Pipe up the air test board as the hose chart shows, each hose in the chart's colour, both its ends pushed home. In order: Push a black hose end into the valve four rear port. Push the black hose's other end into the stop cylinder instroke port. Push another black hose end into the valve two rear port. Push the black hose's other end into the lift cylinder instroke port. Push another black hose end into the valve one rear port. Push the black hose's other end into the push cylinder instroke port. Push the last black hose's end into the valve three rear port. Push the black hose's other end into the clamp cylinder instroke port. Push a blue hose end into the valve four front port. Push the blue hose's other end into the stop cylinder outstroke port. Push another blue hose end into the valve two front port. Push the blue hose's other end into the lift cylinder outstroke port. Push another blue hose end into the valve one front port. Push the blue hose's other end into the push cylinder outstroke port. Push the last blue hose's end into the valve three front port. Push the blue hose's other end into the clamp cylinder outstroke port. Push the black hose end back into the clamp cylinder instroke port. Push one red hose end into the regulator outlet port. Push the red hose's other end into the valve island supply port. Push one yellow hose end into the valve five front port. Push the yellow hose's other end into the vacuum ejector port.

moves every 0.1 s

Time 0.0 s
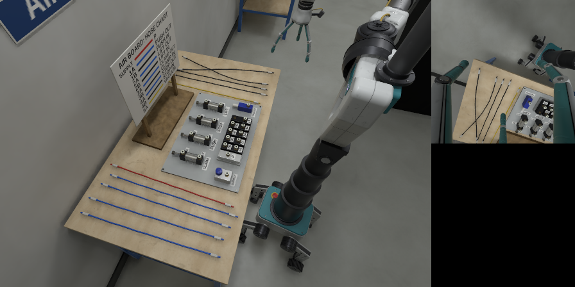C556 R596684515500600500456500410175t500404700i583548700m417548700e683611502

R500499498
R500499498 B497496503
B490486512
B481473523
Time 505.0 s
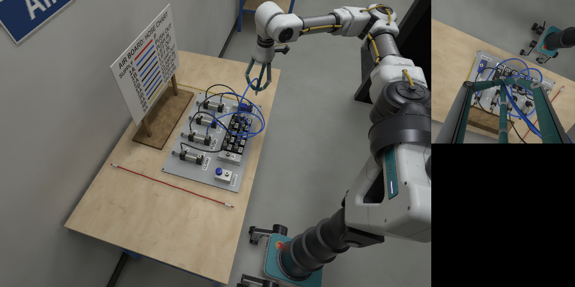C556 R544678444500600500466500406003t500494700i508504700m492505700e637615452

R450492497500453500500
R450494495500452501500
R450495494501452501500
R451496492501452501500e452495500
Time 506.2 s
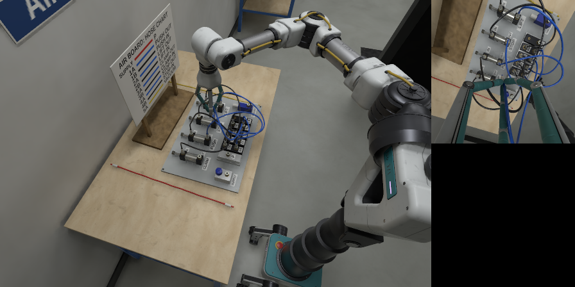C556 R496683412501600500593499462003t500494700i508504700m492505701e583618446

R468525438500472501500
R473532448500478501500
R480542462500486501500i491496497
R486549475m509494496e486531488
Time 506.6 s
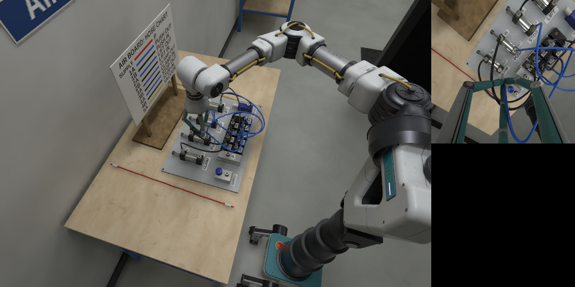C556 R487695395501600501599499486003t500494700i508503700m492505701e568622439

R493552487499497501500i492496497e494532492
R497550494e499528495
R500542497
R501533498
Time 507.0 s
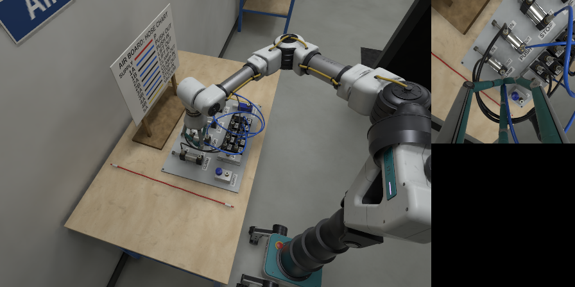C556 R485711393500600499599500488003t500494700i508501700m492506701e566632436

R501521498
R501512498
R501504499
R501501499
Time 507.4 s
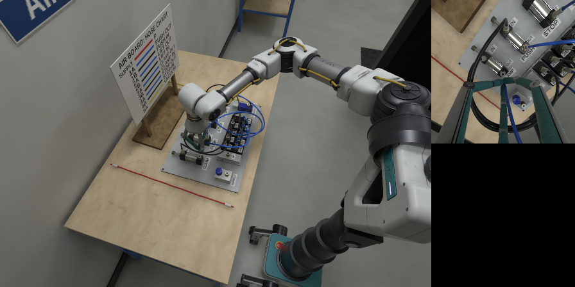C556 R485716393500600499599500488002t500495699i508501699m492506701e567634436

hold
hold
hold
hold
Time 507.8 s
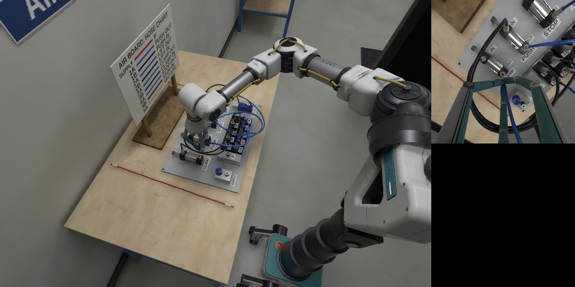C556 R486716393500600499599500488002t500495699i508500699m492506701e567634436

hold
R501498498
hold
hold
R501499498
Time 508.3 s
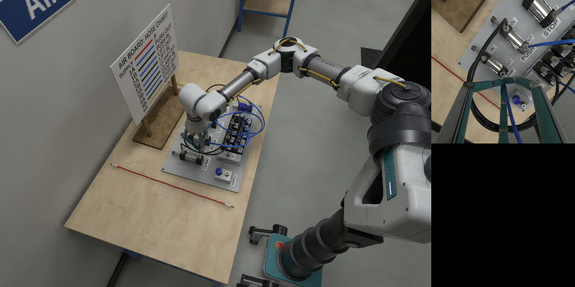C556 R486716393500600499599500488002t500495699i508500699m492506701e567634436

hold
hold
hold
hold
R500504500
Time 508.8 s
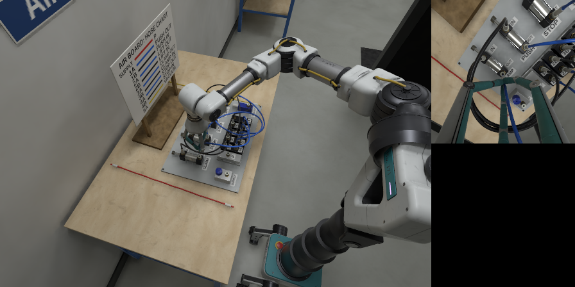C556 R486716393500600499599500488002t500495699i508500699m492506701e567634436

R499508501
R499511501
R500509499
R501507498
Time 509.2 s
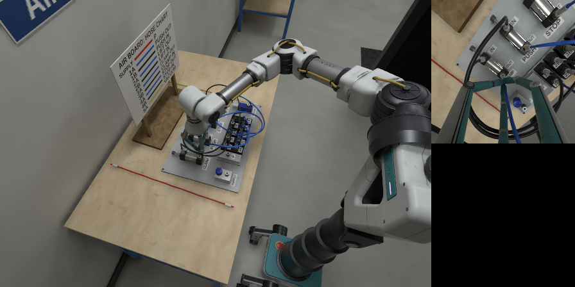C556 R485719394500600499599500488002t500495699i508500699m492506701e567636435

R501505497
R501504497
R501504497
R502504498
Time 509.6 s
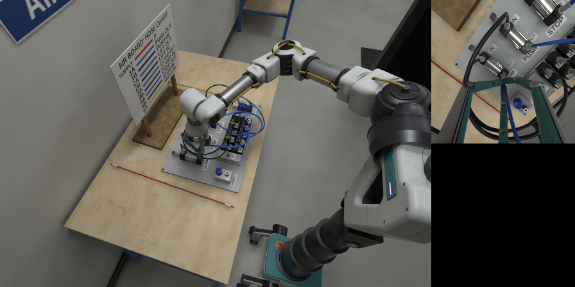C556 R485721393500600499599500488002t500495699i508500699m493506701e566637435

R501503499
R499503501i491499497m509493496
R497504503t500506498m510492496
R498506503t500507498i490498497m511492495
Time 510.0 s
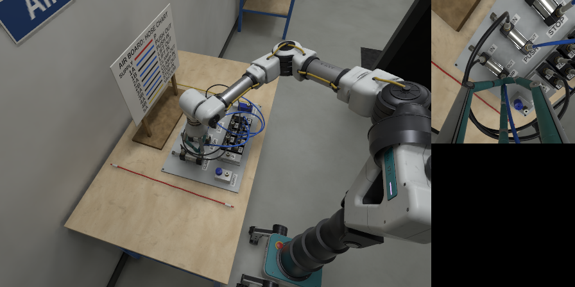C556 R485722393500600500599500488002t500495699i508500699m493507701e566637435

R499507501i489498497
R501507500m511491495
hold
Rt500507497
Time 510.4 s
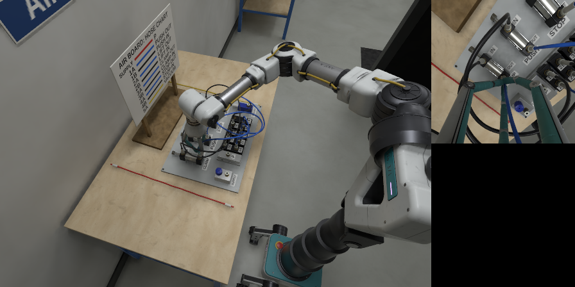C556 R484723394499600500599500488002t500495699i507499699m493507700e566638435

hold
hold
hold
R501504498
